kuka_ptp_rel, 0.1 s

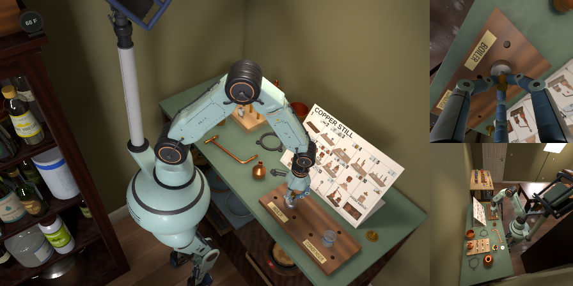R joints 45 29 114 5 34 -60, 317 -319 947, 0 0 -100, 98 18 0, 16, tips 0 -15 146, 15 9 146, -14 8 146. Torso joints 318. Base. Camera -386 -792 2157, 38 54 -75, 82 -57 0

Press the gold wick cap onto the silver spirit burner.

PTP_REL {A1 -0.03, A2 0.32, A3 -0.05, A4 0.03, A5 -0.26, A6 -0.02}
GRIP(1.7)
